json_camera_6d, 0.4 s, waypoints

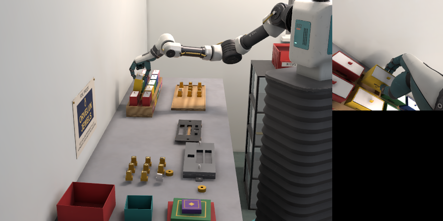R -132 -166 2195, -17 89 42, -98 -19 1, 31, tips 15 24 124, 23 70 125, 6 70 125, -10 42 56, -22 42 51. Base. Camera 738, 0 -94 -34
{"arm": {"position": [-0.132, -0.166, 2.195], "rotation": [-0.089, 0.408, -0.909, -0.982, -0.188, 0.012], "gripper": 0.031, "thumb": [0.015, 0.024, 0.124], "index": [0.023, 0.070, 0.125], "middle": [0.006, 0.070, 0.125], "ring": [-0.010, 0.042, 0.056], "little": [-0.022, 0.042, 0.051]}, "base": [0.000, 0.000, 0.000]}

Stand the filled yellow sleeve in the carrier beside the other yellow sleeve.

{"arm": {"position": [-0.131, -0.154, 2.197], "rotation": [-0.094, 0.407, -0.909, -0.982, -0.189, 0.017], "gripper": 0.016, "thumb": [0.015, 0.037, 0.121], "index": [0.022, 0.063, 0.123], "middle": [0.006, 0.064, 0.123], "ring": [-0.010, 0.042, 0.056], "little": [-0.021, 0.041, 0.052]}, "base": [0.000, 0.000, 0.000]}
